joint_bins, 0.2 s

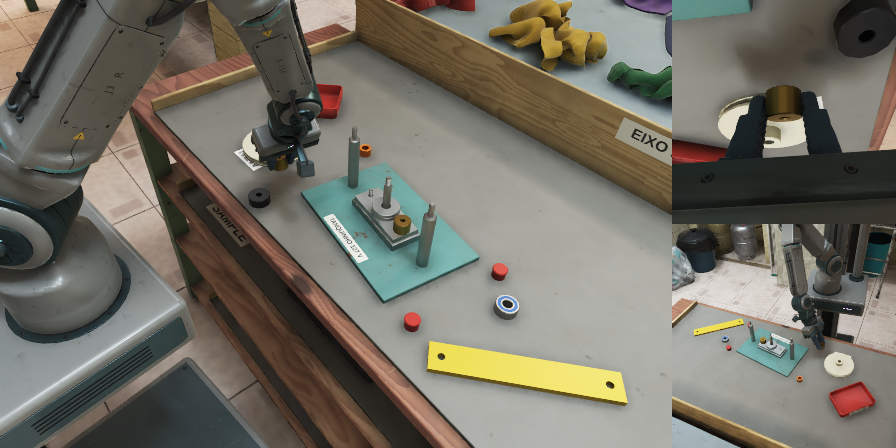R joints 42 36 41 127 18 19 82, 487 49 63, 16 45 -88, -95 30 -2, 28. Torso joints 493. Base. Camera 15 -579 661, 50 51 -70, 71 -70 0

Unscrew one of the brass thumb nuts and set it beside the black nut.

173 162 164 140 147 97 106 0 128 128 128 128
